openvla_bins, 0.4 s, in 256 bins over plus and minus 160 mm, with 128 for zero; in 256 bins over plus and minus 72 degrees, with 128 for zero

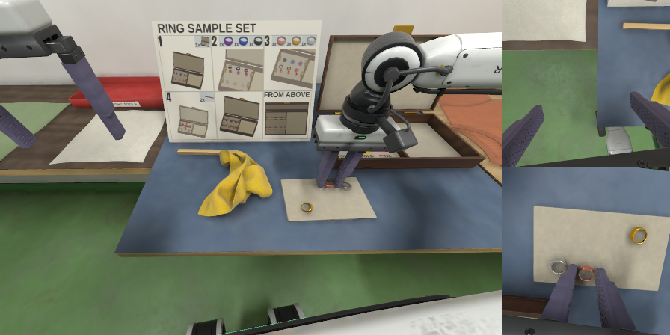R 185 32 444, 0 66 75, -100 -1 2, 29. L -292 -55 305, 0 66 75, 99 -11 10, 128. Base. Head -9 49. Camera 374, 0 -66 -75

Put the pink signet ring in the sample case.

128 128 128 129 128 128 36 128 128 128 128 128 128 255 128 128 128 128 128
